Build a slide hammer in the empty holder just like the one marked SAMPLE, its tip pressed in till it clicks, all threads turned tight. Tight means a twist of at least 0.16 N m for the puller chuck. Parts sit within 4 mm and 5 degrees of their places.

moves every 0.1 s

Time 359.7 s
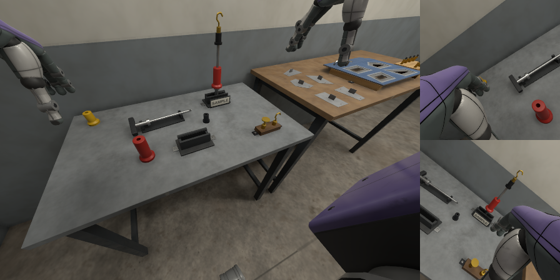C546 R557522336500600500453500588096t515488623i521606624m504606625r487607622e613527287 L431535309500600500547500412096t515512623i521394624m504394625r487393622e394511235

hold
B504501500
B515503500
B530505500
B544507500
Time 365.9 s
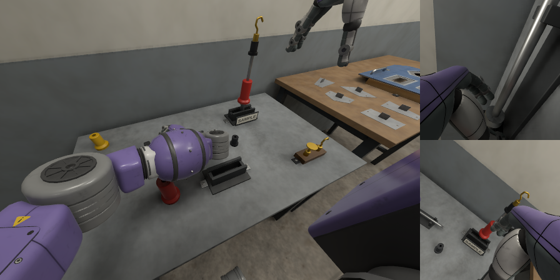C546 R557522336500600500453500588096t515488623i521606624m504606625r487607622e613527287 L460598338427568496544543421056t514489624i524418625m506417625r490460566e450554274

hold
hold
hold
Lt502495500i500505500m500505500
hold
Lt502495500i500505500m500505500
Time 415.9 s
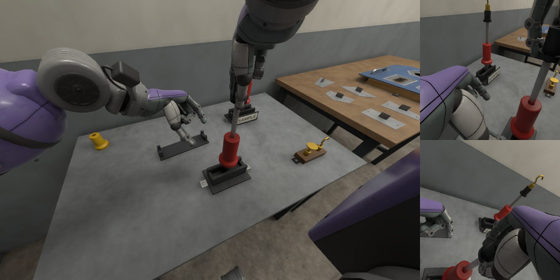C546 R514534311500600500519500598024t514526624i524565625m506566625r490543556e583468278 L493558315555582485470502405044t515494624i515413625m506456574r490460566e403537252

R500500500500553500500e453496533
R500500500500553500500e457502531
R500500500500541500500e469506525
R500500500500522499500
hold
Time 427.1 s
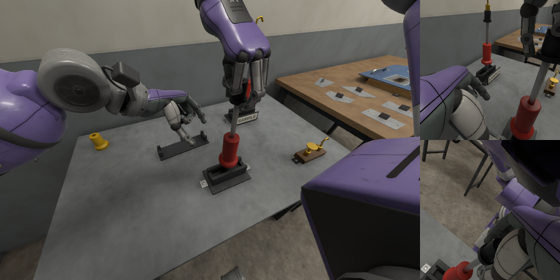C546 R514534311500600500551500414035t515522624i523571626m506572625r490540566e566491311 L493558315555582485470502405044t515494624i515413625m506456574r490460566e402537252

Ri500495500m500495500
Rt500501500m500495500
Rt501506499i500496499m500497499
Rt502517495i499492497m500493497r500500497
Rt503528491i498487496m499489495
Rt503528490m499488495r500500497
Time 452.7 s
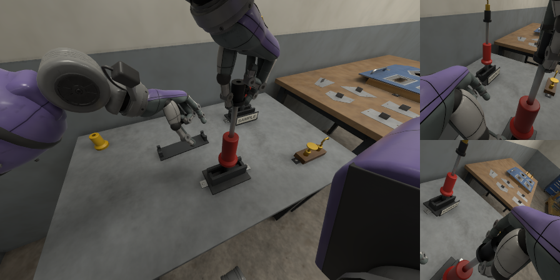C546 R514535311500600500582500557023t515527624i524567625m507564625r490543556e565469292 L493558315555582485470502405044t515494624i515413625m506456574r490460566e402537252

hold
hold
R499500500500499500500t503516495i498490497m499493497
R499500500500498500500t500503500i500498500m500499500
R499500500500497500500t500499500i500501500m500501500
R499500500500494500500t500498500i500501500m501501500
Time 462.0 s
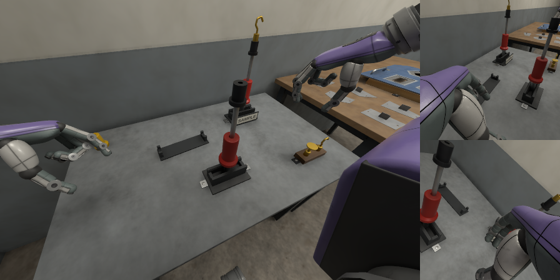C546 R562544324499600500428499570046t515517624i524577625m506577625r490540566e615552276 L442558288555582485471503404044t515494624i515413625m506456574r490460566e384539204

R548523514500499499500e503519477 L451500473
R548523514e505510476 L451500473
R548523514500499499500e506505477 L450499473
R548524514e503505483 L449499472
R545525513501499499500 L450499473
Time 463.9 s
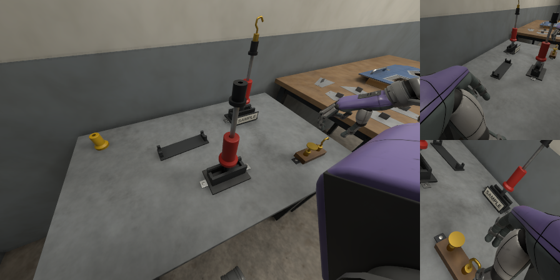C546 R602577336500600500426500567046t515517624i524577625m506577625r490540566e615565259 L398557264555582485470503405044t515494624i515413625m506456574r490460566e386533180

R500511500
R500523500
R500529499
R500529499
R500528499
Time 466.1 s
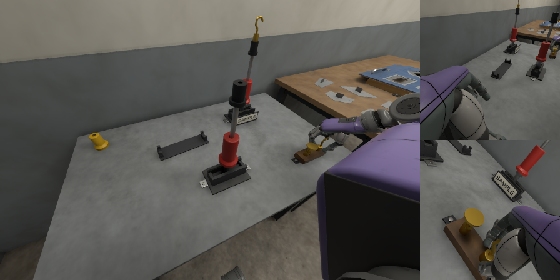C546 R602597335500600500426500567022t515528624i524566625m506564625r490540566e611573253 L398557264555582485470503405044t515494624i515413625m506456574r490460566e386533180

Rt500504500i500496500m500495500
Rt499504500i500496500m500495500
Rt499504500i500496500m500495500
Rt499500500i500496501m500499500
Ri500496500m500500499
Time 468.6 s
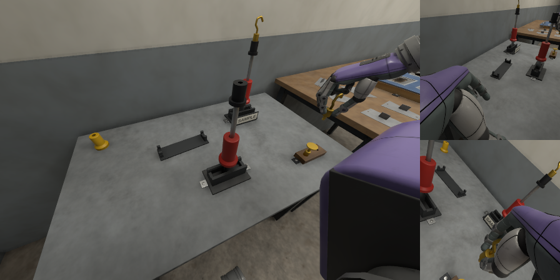C546 R581554330500600500426500567010t515533624i524557625m507558625r490543556e617556268 L398557264555582485470503405044t515494624i515413625m506456574r490460566e386533180

R469454491t501513496i498493497m499494497
R469453491t501512497i498494498
R469455492t501513496i499493498
R468457492t501515495i499492497m500493497
R466460490t501512496i499493498m500494498
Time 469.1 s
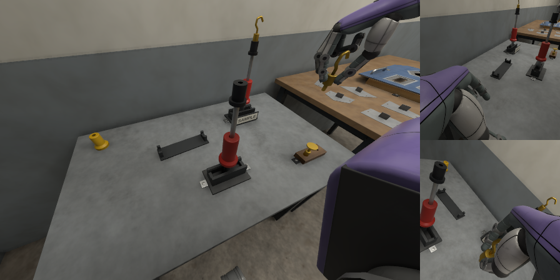C546 R563528325500600500426500567010t515533624i524557625m506558625r490543556e616538281 L398557264555582485470503405044t515494624i515413625m506456574r490460566e386533180

R462464489
R459473489t501513496
R456480488t500512496
R456488488t501513496i498493497m500494497
R456494488
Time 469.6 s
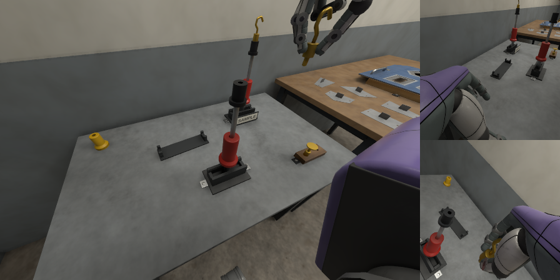C546 R541514319500600500426500567010t515533624i524557626m506558625r490543556e611518288 L398557264555582485470503405044t515494624i515413625m506456574r490460566e386533180

R456499488t501515495i498492497m500493497e485475512
R455502487t501517494m500492496
R456503488t501518494i499491496
R462504489
R471507492
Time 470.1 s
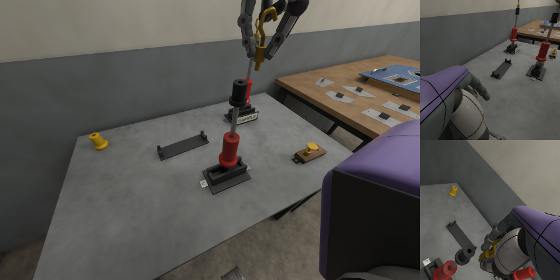C546 R519515313500600500426500567010t515533624i524557625m507558625r490543556e602504294 L398557264555582485470503405044t515494624i515413625m506456574r490460566e386533180

R482507495
R492504498t501512496i498494498m499494497
hold
hold
Rm500494498
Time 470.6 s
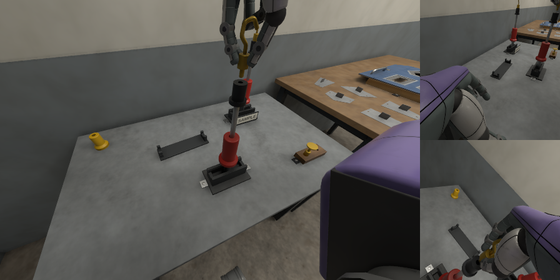C546 R514517311500600500426500567010t515533624i524557625m506558625r490543556e600501295 L398557264555582485470503405044t515494624i515413625m506456574r490460566e386533180

R500500500
R500502500
R500505500502501500500
R500507500
R500507500
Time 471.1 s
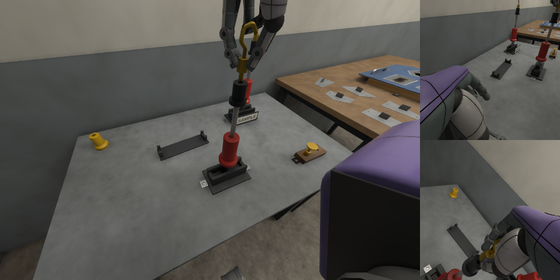C546 R514518311500600502426499568010t515533624i523557625m507558625r490543556e601502295 L398557264555582485470503405044t515494624i515413625m506456574r490460566e386533180

R500507500
R500506500500500499500
R500507500
R500508500t501514496i499493498m499493497
R501508500t501516495i499492497m499492496
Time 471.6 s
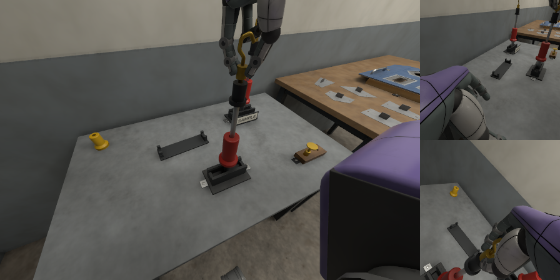C546 R514521311500600502426499568010t515533624i523557625m506558625r490543556e601503295 L398557264555582485470503405044t515494624i515413625m506456574r490460566e386533181

R501505500500500500500t501517495i498491497m499491496
hold
R500504500
Rt502518494
Rt501509497i499496498m500496498
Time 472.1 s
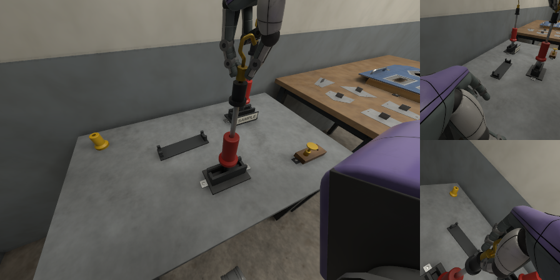C546 R514522311500600503426498568009t514533624i523557625m506558624r490543556e602504295 L398557264555582485470503405044t515494624i515413625m506456574r490460566e386533181

Rt501500500i501500500m500499500
Rt500499500i500501500m500501500
Rt500499500i500502500m500502500
Rt500499500i500502500m500503500
Rt500498500i500503500m500503500
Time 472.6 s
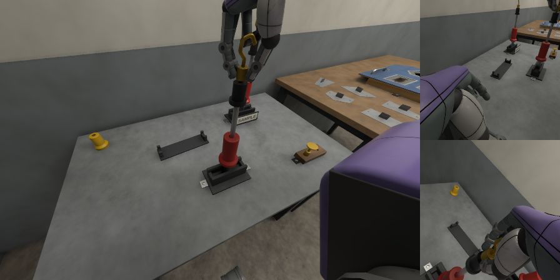C546 R514523311500600502426499568014t514531624i523559625m506560624r490543556e602504295 L398557264555582485470503405044t515494624i515413625m506456574r490460566e386533180

Rt500491500i500511500m500509500r500499504
Rt500489500i500514500m500512501r500499505
Rt501492500i500511500r500499505
Rr500499505
Rm501502500r500499505
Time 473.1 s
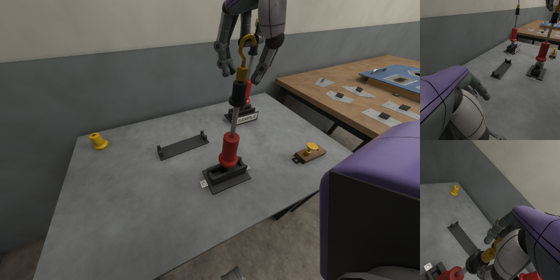C546 R514523311500600502426499568037t515521624i524573625m506572625r490542561e602504295 L398557264555582485470503405044t515494624i515413625m506456574r490460566e386533180

Rr500499504
R500491500r500499503
R500476500
R500465500
R500461500e489482501
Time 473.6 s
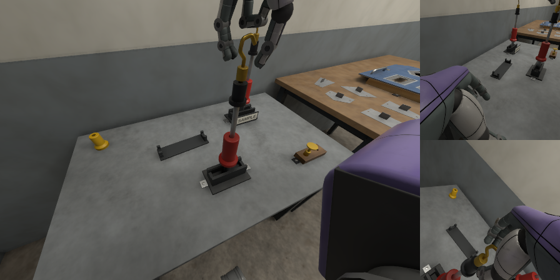C546 R514516311500600502426499568038t515520624i524573625m507573625r490540566e600500295 L398557264555582485470503405044t515494624i515413625m506456574r490460566e386533180

R500469500
R500485500
hold
R500500500
hold
Rt504502500i500504501m500501500
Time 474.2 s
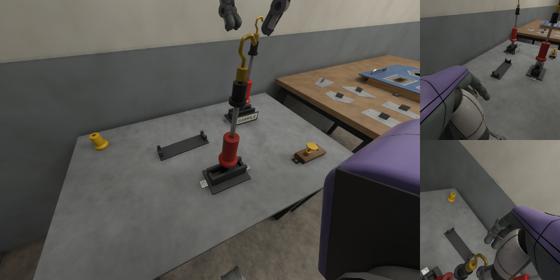C546 R514506311500600502426499568038t515520624i524573625m507573625r490540566e597496295 L398557264555582485470503405044t515494624i515413625m506456574r490460566e386533180

Rt529516498i501520500m500513503r500499507
Rt548537485i502542493m500540501r498508533
Rt548556469i503559477m499558492r495549553
Rt522564456i502549474m498561479r492593533
Rt493554460i501526482m498538481r492593503
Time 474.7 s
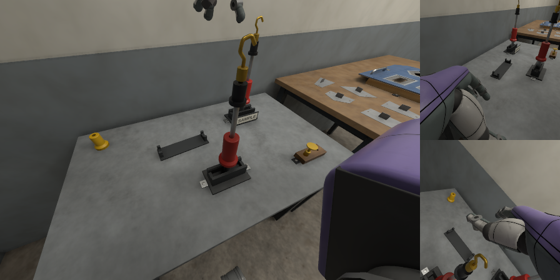C546 R514506311500600502426499568040t572582590i527636604m505639616r484604621e597496295 L398557264555582485470503405044t515494624i515413625m506456574r490460566e386533180

Rt485531476i500509492r498559481
Rt489513491i500505494m499509491
Rt495503499m500507493r501508492
R499501500500498501500
R498503499501495504500i500501499r500504497
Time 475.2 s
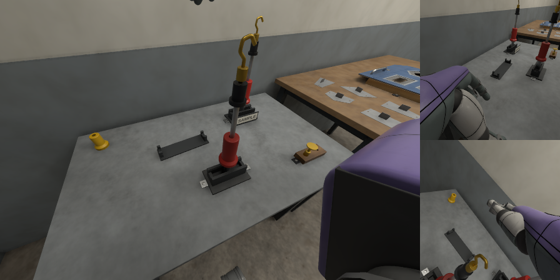C546 R514506311500600502426498567030t557604574i527643597m505653603r482643599e597496295 L398557264555582485470503405044t515494624i515413625m506456574r490460566e386533180

R498506499502491507500r500502498
R497508498503488509500t499500500
R496510498503486510500t500499500
R495510498503485511500t499500500
R496510498502484511500
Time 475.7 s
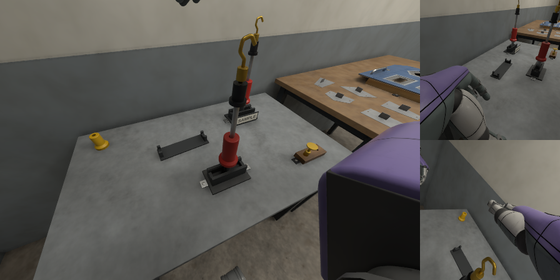C546 R511511310483598506414483549030t556603574i527643597m505654602r482645597e604507294 L398557264555582485470503405044t515494624i515413625m506456574r490460566e386533180

R496510498502484511500
R495511498503484511500
R495511499503485512500
R496511499502485511500
R496511499502485511500
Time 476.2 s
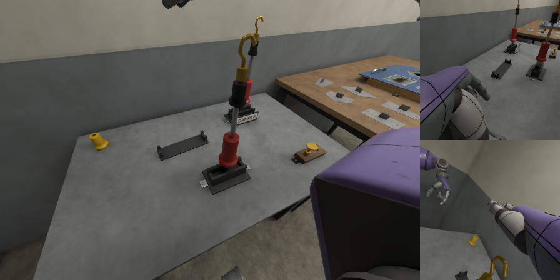C546 R508516309461592502410462519030t555604574i527643597m505654602r482645597e610519291 L398557264555582485470503405044t515494624i515413625m506456574r490460566e386533180

R495511499503485511500
R495511499503485511500
R495512499503485511500
R495513499503485511500
R496515499502488509500
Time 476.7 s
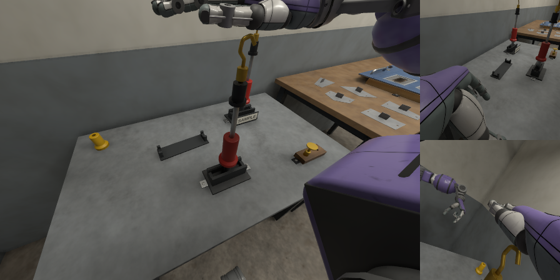C546 R504522308444583494417444493030t555604574i527643597m505654602r482645597e612526288 L398557264555582485470503405044t515494624i515413625m506456574r490460566e386533180

R498518500501492506500
R499517500
R500512500
R500508500
R500510500
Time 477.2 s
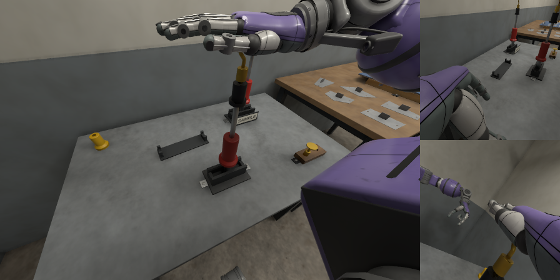C546 R504528309442581492420441489030t555604574i527643597m505654602r482645597e613529287 L398557264555582485470503405044t515494624i515413625m506456574r490460566e386533181

R499513500500500500500
R499515500
R498514500
hold
hold
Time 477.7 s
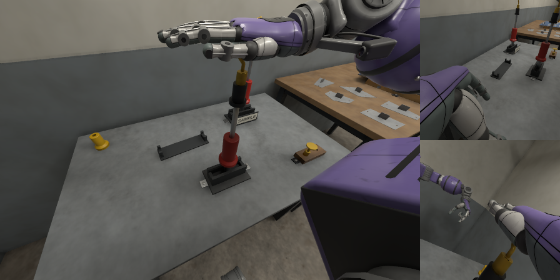C546 R504529309443582493419442489030t555604574i527643597m505654602r482645597e613529287 L398557264555582485470503405044t515494624i515413625m506456574r490460566e386533181

hold
R498506499
R499498499
R499484499
R502473501
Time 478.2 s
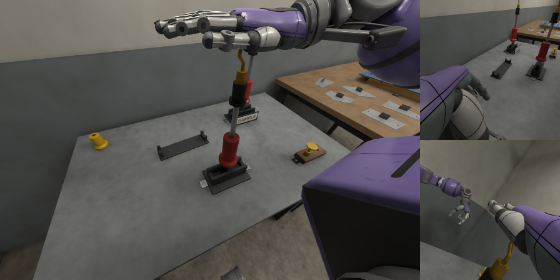C546 R504527308443582492419442489030t555604574i527643597m505654602r482645597e613528287 L398557264555582485470503405044t515494624i515413625m506456574r490460566e386533180

R515477511
R529490523
R539503531
R543511533
R543515533
